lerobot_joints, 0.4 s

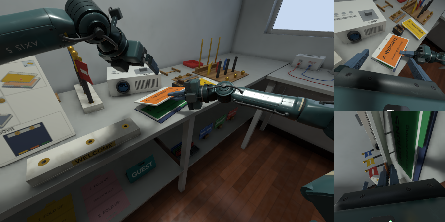R joints 78 67 -83 97 -40 21 37, 593 -228 76, 65 71 -27, -24 -14 -96, 6. L joints 110 11 -86 80 -99 58 37, 573 -104 210, 58 -50 -65, -64 -77 1, 110. Torso joints 183. Base. Head -20 34. Camera 113 -31 350, 78 -29 -56, -35 -94 0
{"right_j1.pos": 78.1, "right_j2.pos": 66.9, "right_j3.pos": -83.0, "right_j4.pos": 96.6, "right_j5.pos": -40.4, "right_j6.pos": 21.5, "right_j7.pos": 37.3, "right_grip.pos": 5, "left_j1.pos": 110.0, "left_j2.pos": 11.5, "left_j3.pos": -86.5, "left_j4.pos": 80.3, "left_j5.pos": -98.8, "left_j6.pos": 57.9, "left_j7.pos": 37.0, "left_grip.pos": 100, "t1.pos": 183.0, "forward.pos": 0.0, "left.pos": 0.0, "turn_left.pos": 0.0, "pan.pos": -20.2, "tilt.pos": 34.0}

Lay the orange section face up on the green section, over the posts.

{"right_j1.pos": 77.0, "right_j2.pos": 66.7, "right_j3.pos": -82.5, "right_j4.pos": 96.5, "right_j5.pos": -39.9, "right_j6.pos": 21.1, "right_j7.pos": 36.1, "right_grip.pos": 0, "left_j1.pos": 110.0, "left_j2.pos": 11.5, "left_j3.pos": -86.5, "left_j4.pos": 80.3, "left_j5.pos": -98.8, "left_j6.pos": 57.9, "left_j7.pos": 37.0, "left_grip.pos": 100, "t1.pos": 183.1, "forward.pos": 0.0, "left.pos": 0.0, "turn_left.pos": 0.0, "pan.pos": -20.2, "tilt.pos": 34.0}
